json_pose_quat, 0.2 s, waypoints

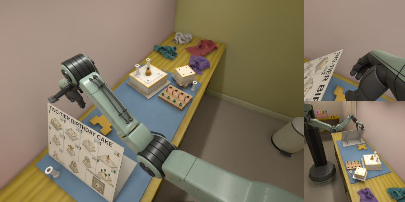R 188 778 314, 1 5 -100, 20 98 5, 42, tips 20 26 148, 30 87 150, 8 87 149, -13 48 79. Base. Camera -13 293 790, 57 33 -75, 49 -87 -1
{"arm": {"position": [0.188, 0.778, 0.314], "rotation": [0.002, 0.100, 0.995, 0.025], "gripper": 0.042, "thumb": [0.020, 0.026, 0.148], "index": [0.030, 0.087, 0.150], "middle": [0.008, 0.087, 0.149], "ring": [-0.013, 0.048, 0.079]}, "base": [0.000, 0.000, 0.000]}

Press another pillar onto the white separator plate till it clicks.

{"arm": {"position": [0.160, 0.776, 0.333], "rotation": [0.004, 0.069, 0.997, 0.034], "index": [0.031, 0.087, 0.150]}}
